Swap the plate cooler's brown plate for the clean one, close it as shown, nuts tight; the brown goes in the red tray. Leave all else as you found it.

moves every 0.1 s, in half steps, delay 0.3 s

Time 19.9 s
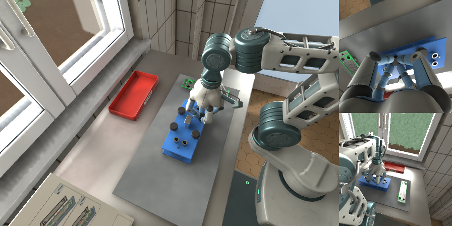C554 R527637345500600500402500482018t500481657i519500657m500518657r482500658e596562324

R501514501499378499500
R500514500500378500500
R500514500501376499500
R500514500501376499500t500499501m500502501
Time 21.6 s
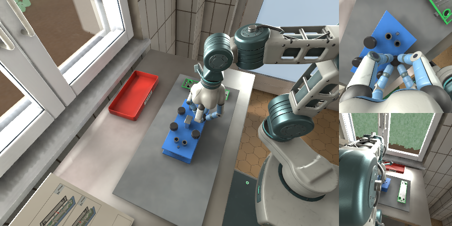C554 R528637345500600500588500452025t500478658i522500659m500522658r477500658e598561336

R500500500500620500500i498500499
R500500500500620500500
R500500500499620499500t500504500i496500500m500496500r504500500
R500500500499622499500t500508496i489500495m500489495r511500495
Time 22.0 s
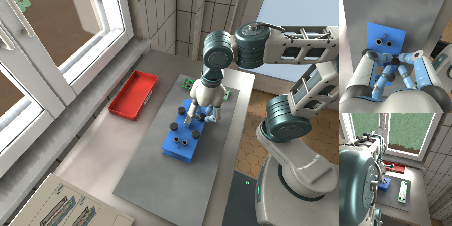C554 R527635345500600500547500412028t500477658i524500658m500523658r477500658e598561334

R500500500500622500500t500503500i497500500m500497500r503500500
R500500500500620500500t500509496i487500494m500487494r513500494
R500500500500620500500t500498501i503500501m500503501r497500501
R500500500500620500500t500497501i504500502m500504502r496500502
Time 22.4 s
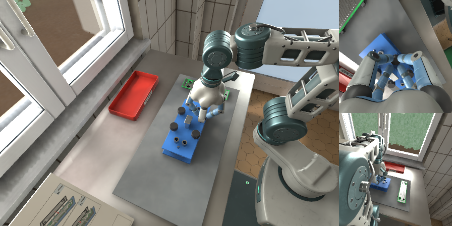C554 R527635345500600500460500408019t500481657i519500657m500519657r481500657e598561331

R500500500499620499500m500506503
R500500500499620499500
R500502500500620500500
R500502500500620500500e494502478
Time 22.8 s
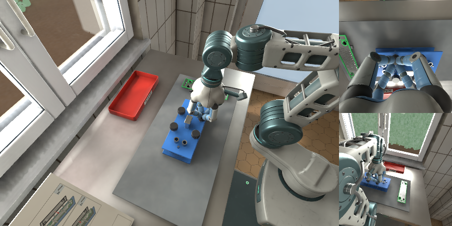C554 R528635345500600500403500475014t500483656i516500656m500516656r484500656e597562326

R500500500500620500500
R500500500500620500500
R499500499500620500500
R500500500500620500500
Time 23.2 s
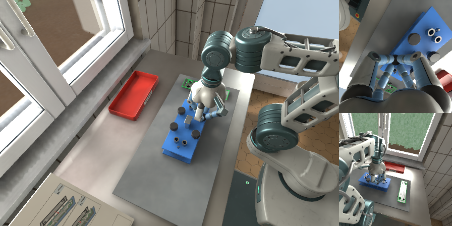C554 R528635345500600500420500560018t500481657i519500657m500518657r482500657e595562320

R501500501500620500500
R500500500500620500500
R499500499500620500500
R500500500500620500500
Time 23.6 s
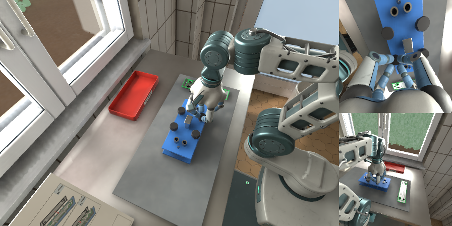C554 R527635345500600500497500600018t500481657i519500657m500518657r482500657e592562314

R500500500500620500500
R500500500501620499500e485498478
R500500500501620499500
R500500500500622500500
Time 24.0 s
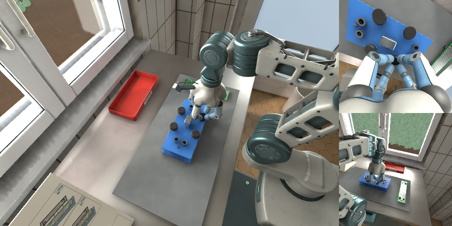C554 R528635346500600500583501556018t500481657i519500657m500518657r482500657e587562305

R500500500500614500500
R500500500500570500500
R500500500500524500500
hold
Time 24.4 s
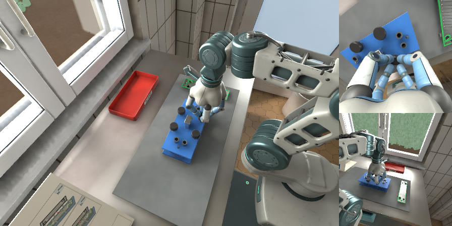C554 R528635345500600500598500480018t500481657i519500657m500518657r482500657e584562302

hold
R500512500
R500522500500492500500
R500518500500450500500
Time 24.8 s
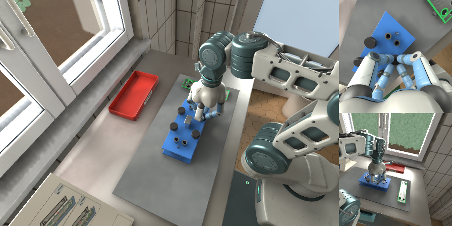C554 R528635345500600500587500450018t500481657i519500657m500518657r482500657e583562300

R500514500501404499500
R500514500501382499500t500500501
R500514500499378499500i499500500e522502532
R500514500499378499500t500504498i493500497m500494497r506500497
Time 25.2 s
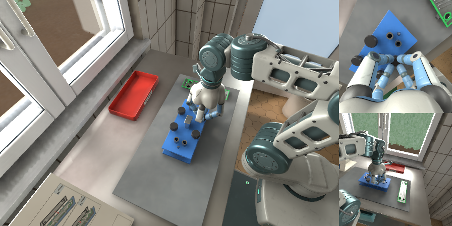C554 R527637345500600500593500464018t500481657i519500657m500518657r482500657e583562301

R501514501499378499500m500493497r507500497
R500514500499378499500
R500514500499376499500
R500514500500376500500
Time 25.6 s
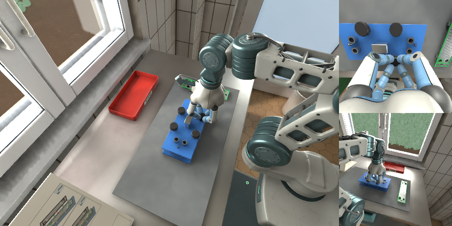C554 R527637345500600500587500549017t500482657i518500657m500518657r482500657e587562306

R500514500500378500500
R500514500499378499500
R500514500500378497500
R500514500500378497500
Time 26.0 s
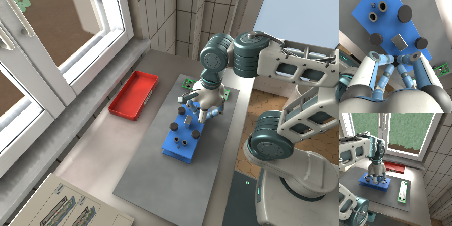C554 R527637345499600501516500599017t500482656i518500656m500518656r482500656e591562312

R500512500499378499500
R501512501499376499500
R500514500500376500500
R500514500500378500500
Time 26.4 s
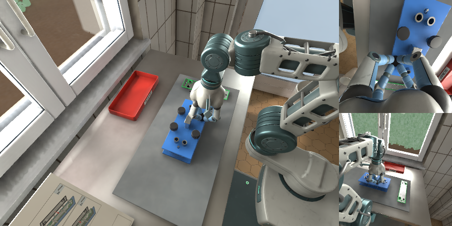C554 R527637345500600501433499574017t500482656i518500656m500518656r482500656e594562319

R500512500500378497500
R500512500500378497500
R500514500500378500500
R500514500500378500500
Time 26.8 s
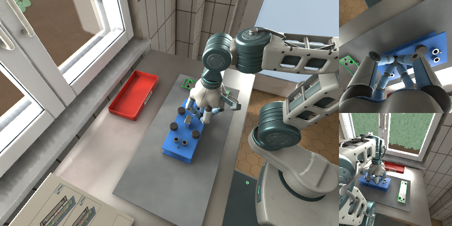C554 R527637345499600500402499482016t500482656i518500656m500518656r482500656e596562326

R500512500501378499500
R500512500500376497500
R500514500500376497500
R500514500500378500500
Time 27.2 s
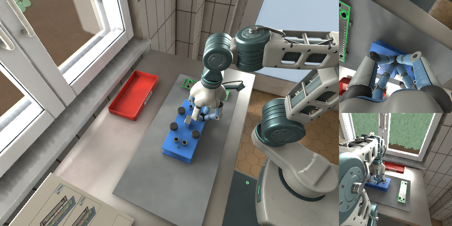C554 R527637345499600500443500418016t500482656i518500656m500518656r482500656e597561329

R500514500500378500500
R500514500500378500500
R501514501501386499500
R501514501500426500500
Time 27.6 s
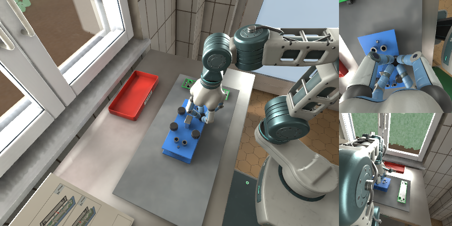C554 R527637345500600500540500408016t500482656i518500656m500518656r482500656e598561334

R500514500499472499500
hold
hold
R501490501t500502500i497500499m500497499r503500499
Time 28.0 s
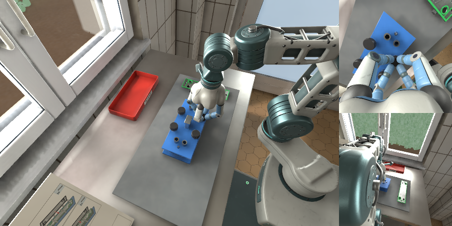C554 R527637345499600500587501450016t500482656i518500656m500518656r482500656e598561335

R500470500501508499500t500499500i499500500m500499500r499500500
R499470499500548500500t500495501i505500501m500505501r495500501
R497482497500594500500t500490500i511500501m500511501r490500501
R491494497500616500500t500492501i510500501m500510501r491500501
